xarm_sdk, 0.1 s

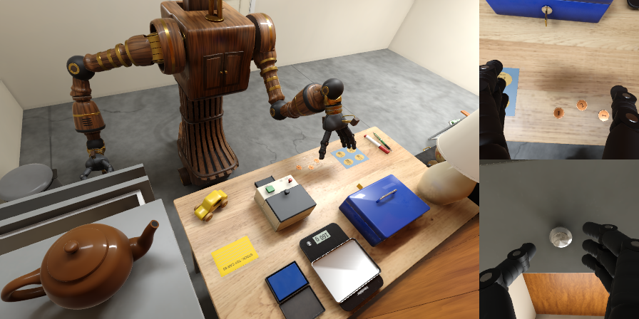R 292 -629 68, 100 -7 0, 7 100 0, 58, tips 0 -39 145, 23 37 147, 0 37 147, -23 37 146. L 697 237 310, 57 0 -82, 0 -100 0, 126, tips 0 76 145, 23 -74 147, 0 -74 147, -23 -74 147. Camera 1033 -450 916, -54 38 -75, 47 88 11
right.set_servo_cartesian([291.8, -628.7, 68.0, -7.3, 89.8, -11.2])
right.set_gripper_position(389)
right.move_thumb(0.0, -38.6, 145.0)
right.move_index(23.0, 36.5, 146.7)
right.move_middle(0.0, 36.8, 146.6)
right.move_ring(-23.0, 36.7, 146.4)
left.set_servo_cartesian([696.8, 237.0, 309.7, -179.8, -34.8, 0.0])
left.set_gripper_position(850)
left.move_thumb(0.0, 75.7, 144.9)
left.move_index(23.0, -74.1, 146.5)
left.move_middle(0.0, -74.1, 146.5)
left.move_ring(-23.0, -74.1, 146.5)

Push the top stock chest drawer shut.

right.set_servo_cartesian([288.8, -629.0, 67.6, -3.8, 89.7, -7.7])
right.set_gripper_position(392)
right.move_thumb(0.0, -38.7, 145.4)
right.move_index(23.0, 36.6, 146.0)
right.move_middle(0.0, 37.2, 146.6)
right.move_ring(-23.0, 36.0, 146.5)
left.set_servo_cartesian([696.7, 237.1, 309.7, -179.8, -34.8, 0.0])
